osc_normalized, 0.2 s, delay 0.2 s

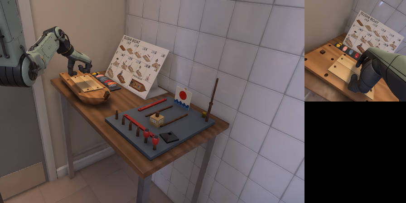R 305 469 943, -2 16 -99, 94 35 3, 15, tips 23 32 127, 23 81 129, 8 52 84, -13 49 75. Base. Camera 230 -644 1372, 38 80 -46, 92 -37 10

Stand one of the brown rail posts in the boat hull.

[0.093, -0.249, 0.041, -0.028, -0.006, 0.177, 0.78, 0.000, 0.007, 0.001, 0.002, -0.006, -0.001, 0.000, 0.000, 0.000, 0.000, 0.000, 0.000, 0.000, 0.000, 0.000]
